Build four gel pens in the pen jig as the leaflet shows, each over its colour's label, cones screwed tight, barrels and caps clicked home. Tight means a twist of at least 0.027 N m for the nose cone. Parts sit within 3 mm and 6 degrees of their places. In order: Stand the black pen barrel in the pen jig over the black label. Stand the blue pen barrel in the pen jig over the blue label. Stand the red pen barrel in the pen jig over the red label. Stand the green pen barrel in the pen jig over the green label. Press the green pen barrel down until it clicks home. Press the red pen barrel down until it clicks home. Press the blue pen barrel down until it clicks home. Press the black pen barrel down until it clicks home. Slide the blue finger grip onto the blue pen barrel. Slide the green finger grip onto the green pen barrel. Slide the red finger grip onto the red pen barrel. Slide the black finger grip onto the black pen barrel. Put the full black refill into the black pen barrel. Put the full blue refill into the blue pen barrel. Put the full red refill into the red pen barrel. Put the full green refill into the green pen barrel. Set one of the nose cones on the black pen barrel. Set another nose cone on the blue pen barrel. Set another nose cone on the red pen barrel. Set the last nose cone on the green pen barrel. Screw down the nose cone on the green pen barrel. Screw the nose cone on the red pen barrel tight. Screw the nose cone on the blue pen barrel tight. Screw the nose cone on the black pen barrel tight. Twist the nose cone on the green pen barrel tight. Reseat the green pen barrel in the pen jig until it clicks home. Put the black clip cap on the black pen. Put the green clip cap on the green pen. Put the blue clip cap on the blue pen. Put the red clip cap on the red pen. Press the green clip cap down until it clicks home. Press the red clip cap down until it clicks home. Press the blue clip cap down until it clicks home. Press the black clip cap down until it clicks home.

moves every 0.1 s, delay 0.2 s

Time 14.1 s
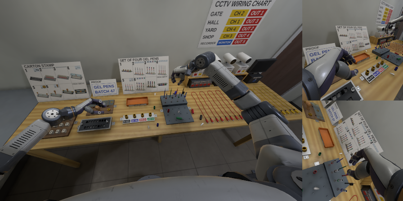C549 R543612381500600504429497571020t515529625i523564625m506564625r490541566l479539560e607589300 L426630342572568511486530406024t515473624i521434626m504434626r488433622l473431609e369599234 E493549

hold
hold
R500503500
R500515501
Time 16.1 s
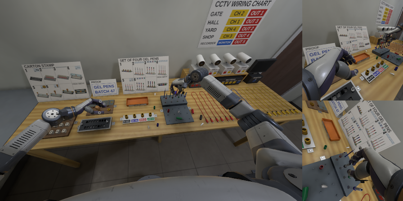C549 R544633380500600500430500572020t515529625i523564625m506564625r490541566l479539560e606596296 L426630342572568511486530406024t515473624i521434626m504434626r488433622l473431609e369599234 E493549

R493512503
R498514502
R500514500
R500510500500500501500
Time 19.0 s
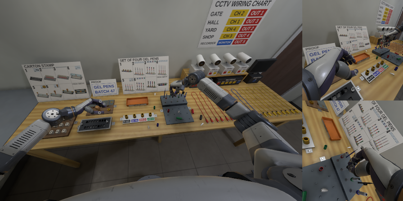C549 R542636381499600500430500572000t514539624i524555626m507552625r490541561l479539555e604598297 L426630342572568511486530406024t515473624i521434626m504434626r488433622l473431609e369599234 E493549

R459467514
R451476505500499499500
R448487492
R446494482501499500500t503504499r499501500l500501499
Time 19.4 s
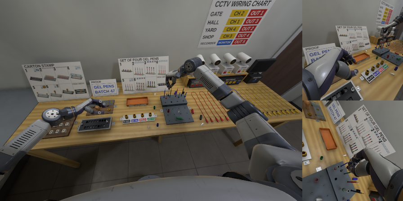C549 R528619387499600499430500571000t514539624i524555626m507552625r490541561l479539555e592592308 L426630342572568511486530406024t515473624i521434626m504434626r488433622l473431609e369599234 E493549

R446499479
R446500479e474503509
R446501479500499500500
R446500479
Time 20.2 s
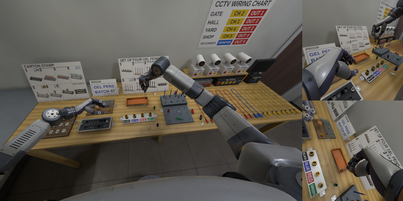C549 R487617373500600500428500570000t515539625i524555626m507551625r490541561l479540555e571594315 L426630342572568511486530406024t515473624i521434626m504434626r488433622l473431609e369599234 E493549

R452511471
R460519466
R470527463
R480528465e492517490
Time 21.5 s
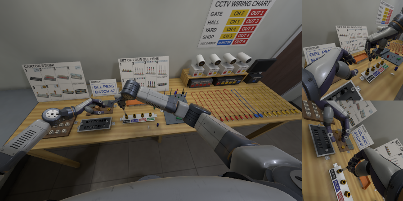C549 R455630347499600500427499568000t515539625i524555626m507551625r490541561l479540555e552604312 L426630342572568511486530406024t515473624i521434626m504434626r488433622l473431609e369599234 E493549

R502503501500500502500m500499499
R504505501499500504500
R504506501
R501505500
R500505500
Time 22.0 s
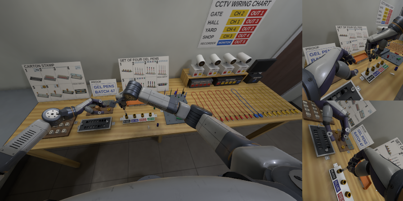C549 R456632348496600499427497568000t515539625i524555626m507551624r490541561l479540555e554605311 L426630342572568511486530406024t515473624i521434626m504434626r488433622l473431609e369599234 E493549

R499505500
hold
hold
hold
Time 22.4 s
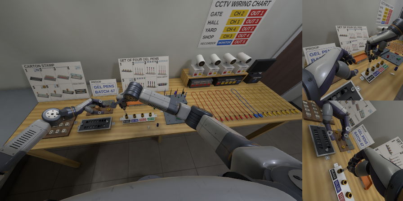C549 R456633348495600499427497568000t515539624i524555626m507551624r490541561l479540555e554606310 L426630342572568511486530406024t515473624i521434626m504434626r488433622l473431609e369599235 E493549

hold
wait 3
R501500500499500501500
R501498500498500501500
R501498500497500502500
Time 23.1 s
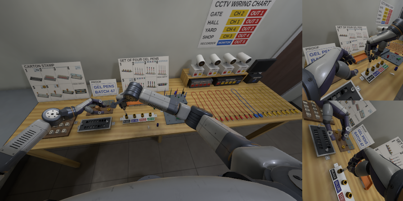C549 R456633348495600499427497568000t516539624i524555626m507551624r490541561l479540555e554606310 L426630342572568511486530406024t515473624i521434626m504434626r488433622l473431609e369599235 E493549

R500498500497500502500
hold
hold
hold
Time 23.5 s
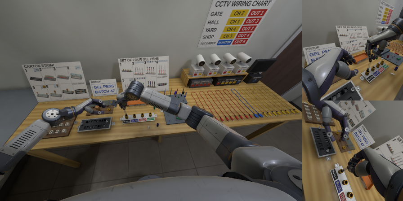C549 R456632347493600496427498568000t516539625i524555626m507551624r490541561l479540555e555606310 L426630342572568511486530406024t515473624i521434626m504434626r488433622l473431609e369599234 E493549

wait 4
R500500501498500501500
R500500501497500502500
R501501501
R501503500
R500505500
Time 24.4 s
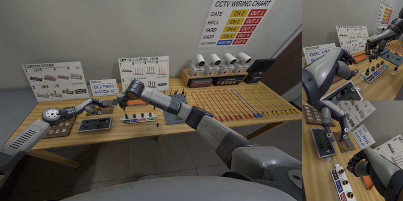C549 R456632347491599493427498568000t516539625i524555626m507551624r490541561l479540555e555606310 L426630342572568511486530406024t515473624i521434626m504434626r488433622l473431609e369599234 E493549

R499505500t501504499m500501501
hold
R500501500
hold
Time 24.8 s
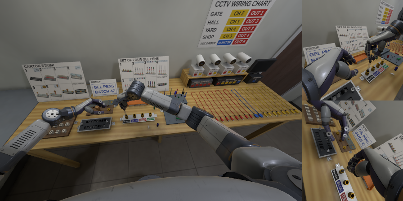C549 R456634348491599493427498568000t515539625i524555626m507551624r490541561l479540555e555607309 L426630342572568511486530406024t515473624i521434626m504434626r488433622l473431609e369599234 E493549

hold
hold
Ri499495498m500499499
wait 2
R500507500
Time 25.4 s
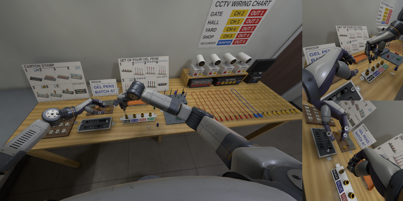C549 R456634348491599493427498568000t515539625i524555626m506551625r490541561l479540555e555607309 L426630342572568511486530406024t515473624i521434626m504434626r488433622l473431609e369599234 E493549

R500513499
R500514499
R500509500
R500505500
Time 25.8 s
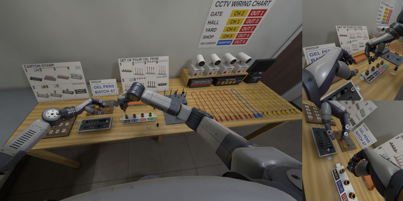C549 R456637347491599493427498568000t515539625i524554626m507551624r490541561l479540555e555608309 L426630342572568511486530406024t515473624i521434626m504434626r488433622l473431609e369599234 E493549

R500502500
hold
hold
Rt501502499i499498499
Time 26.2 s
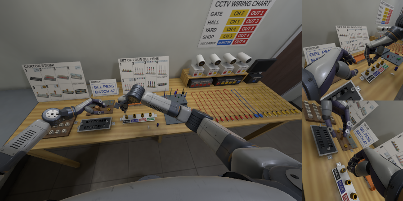C549 R456639347491599493427498568000t515539625i524554626m507551624r490541561l479540555e555609308 L426630342572568511486530406024t515473624i521434626m504434626r488433622l473431609e369599234 E493549

Rt501500500i500499500
Rt500498500i500502500m500502500
Rt500496500i500504500m500505500
Rt500490500i501510500m500513501r500500501l500500501
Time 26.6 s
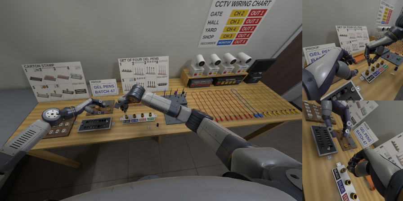C549 R456639347491599493427498568001t515537625i525556626m506551624r490541561l479540555e555609308 L426630342572568511486530406024t515473624i521434626m504434626r488433622l473431609e369599234 E493549

Rt500492500i500510499m500514501r500499503l500499502
Rt500496500i499507499m500511501l501498503
Ri499501500m500503501r500499503l501499503
Rm500499500r500500502
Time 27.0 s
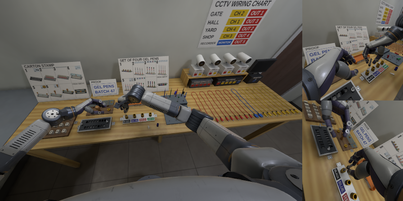C549 R456639347491599493427498568022t515529625i524566625m506566625r490540563l478539557e555609308 L426630342572568511486530406024t515473624i521434626m504434626r488433622l473431609e369599234 E493549

Ri500498500r500500502
Rl500500501
Rm500499500
hold
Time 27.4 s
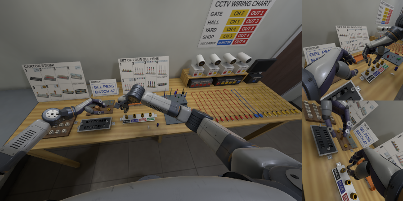C549 R456639347491599493427498568021t515529625i524565625m506565625r490540565l479539559e555609308 L426630342572568511486530406024t515473624i521434626m504434626r488433622l473431609e369599234 E493549

R500498500
R500484500
R500468500
R502455501
R508455502
R524468508500501499500
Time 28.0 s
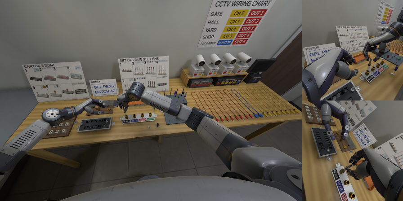C549 R456631347491599493427498568020t515529625i524565625m506564625r490540566l479539559e555605311 L426630342572568511486530406024t515473624i521434626m504434626r488433622l473431609e369599234 E493549

R541486514e533491504
R552496517501501498500
R554499517
R554500517501500498500
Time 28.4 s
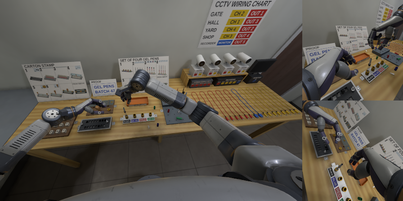C549 R468620351492599494428499569020t515529625i524565625m506564625r490540566l479539559e566601313 L426630342573568511486530406024t515473624i521434626m504434626r488433622l473431609e369599234 E493549

R552500517
R552500518501501499500
R553500518501501499500
R553500517501501498500
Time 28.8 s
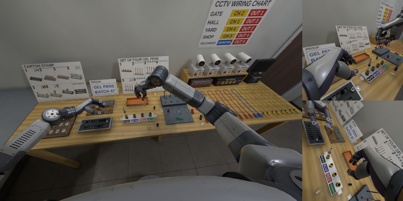C549 R490619358494600495428499569020t515529625i524565625m506564625r490540566l479539559e582600309 L426630342572568511486530406024t515473624i521434626m504434626r488433622l473431609e369599234 E493549

R553500517
R552500517501500498500
R553500517
R553500517501501498500
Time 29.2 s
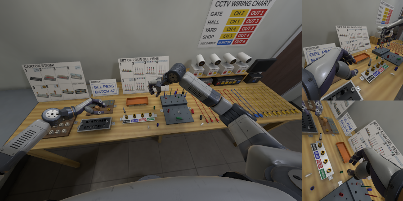C549 R508619364495600497429499570020t515529625i524565625m506564625r490540566l479539559e592598305 L426630342572568511486530406024t515473624i521434626m504434626r488433622l473431609e369599234 E493549

R553501517
R552500517501501499500
R552501517501501499500
R552505517501501498500e519489488
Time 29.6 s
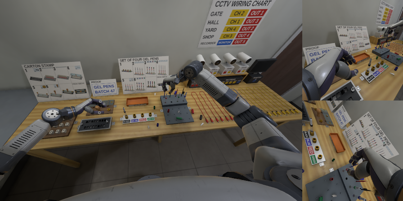C549 R533620372498600498429500571020t515529625i524565625m506564625r490540566l479539559e606593298 L426630342572568511486530406024t515473624i521434626m504434626r488433622l473431609e369599234 E493549

R551509517
R549515516501500499500
R544518514
R534517511
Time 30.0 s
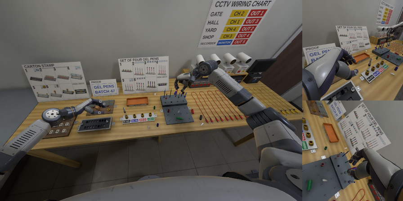C549 R552622378499600499430500572020t515529625i524565625m506564625r490540566l479539559e611591295 L426630342572568511486530406024t515473624i521434626m504434626r488433622l473431609e369599234 E493549

R523511508
R511507504
R504502501
hold
